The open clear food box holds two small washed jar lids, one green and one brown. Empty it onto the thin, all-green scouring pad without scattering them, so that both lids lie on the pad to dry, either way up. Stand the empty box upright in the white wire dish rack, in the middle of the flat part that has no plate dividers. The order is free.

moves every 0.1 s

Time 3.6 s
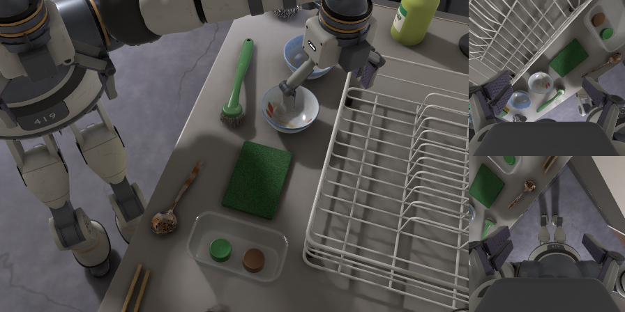C558 R442630350500600500411500454120e381596332 L534645368500600500411500454120e469604368

hold
R500496501e494488510 L500496501e498487510
R499487503499500500500e486470527 L499486502499500500500e495465527
R498476504498500499500e484458535 L499474503498500499500e495447541
R498470504498500499500e486456537 L498468503e498444547
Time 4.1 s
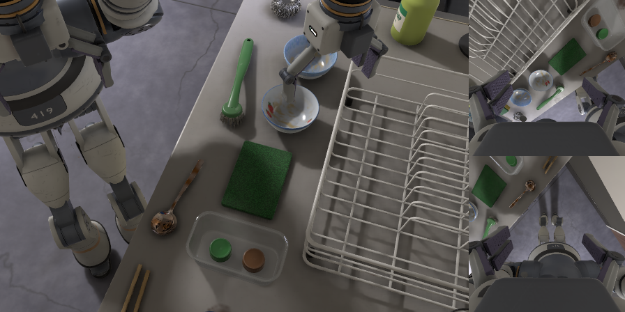C558 R441625351500600499411500454120e378587341 L534639369500600499411499454120e468593377

R499469502499500499500e490459536 L499468501499500499500e503449547
R500472500e493462540 L500471500e507458543
R501480498e498467541 L501480499e511468536
R502490495501500500500e502475537 L502493497501500500500e515479528
R503500494502500501500e505488523 L502504495502500501500e514491517
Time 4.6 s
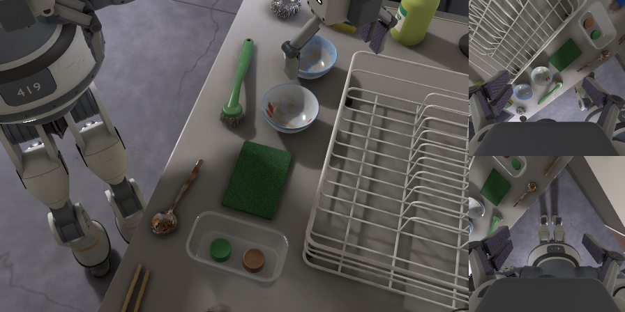C558 R441613351501600499411500454120e375569360 L534627369501600499411500454120e472574397

R502504495e505497509
hold
hold
R499497502
L500499501
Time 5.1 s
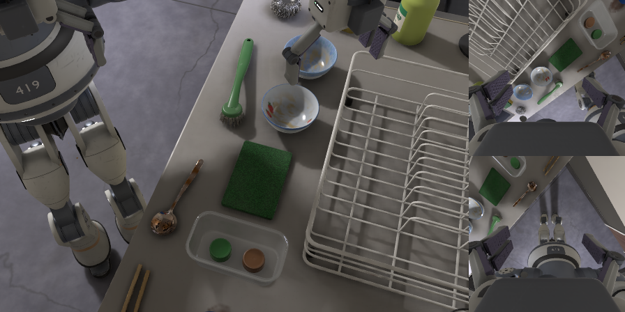C558 R442613350500600500411500454120e376568362 L534628368500600500411500454120e474574398

Le505497509
Le511495520
Le516495527
Le519498527
Le520500527
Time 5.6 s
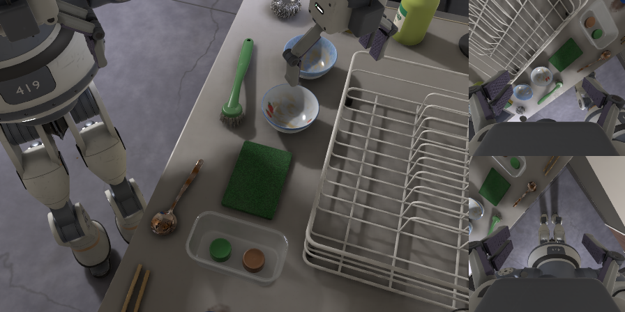C558 R442614350500600500411500454120e377569362 L534629368500600501411500454120e480572407

Le521502527
Le523506526
Le523509523
Le524511521
Le524513518
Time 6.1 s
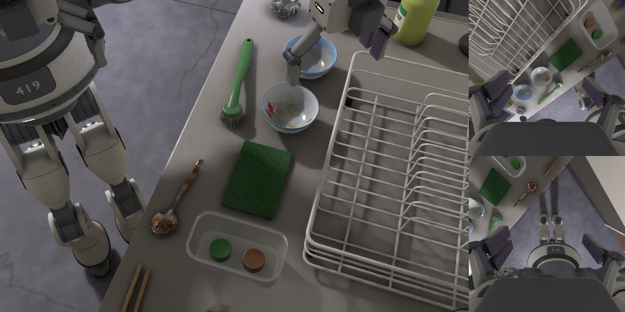C558 R442614350500600500411500454120e376569362 L534629368500600500411500454120e490575419

Le524515517
Le524518514
Le524520511
L500501500e523521508
Le521521506
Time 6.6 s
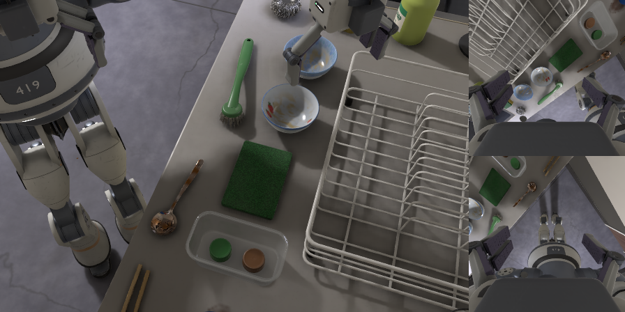C558 R442613350500600500411500454120e376568362 L534628368500600500411500454120e501584425

Le520523505
Le519523501
Le517523499
R496500498 L495504497499503500460e514521502
R487500494 L483514492495508498460e512518512
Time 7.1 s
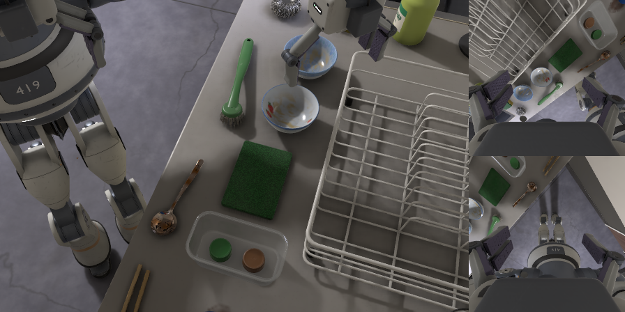C558 R441614350500600500411500454120e376568362 L533630367501600499410500456120e510595427

R479499490e478495490 L472522486492514496460e510515520
R474499487e474497485 L467525484490516495500
R474500486e474499484 L467525484489517496460
R475500486e475500485 L469525484489517496460
R475499488e476500488 L470523485489517496470e508517512
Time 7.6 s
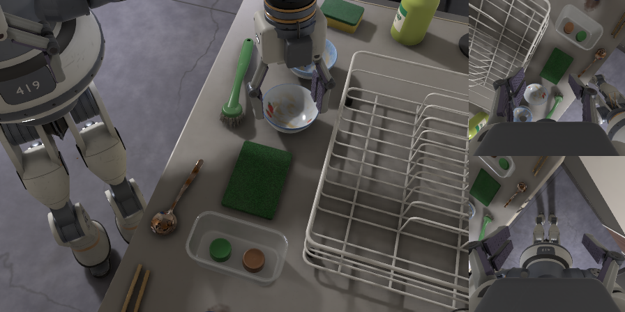C558 R429614343500600500411500454120e364567355 L519641360508598481402505481074e514602435

R474499488e476500489 L471522486489517496500e508519509
R478500489e480501491 L473522486490517496500
R488499494 L475520487490516496500
R496500498 L476520488490516496500
L477520488490516496500
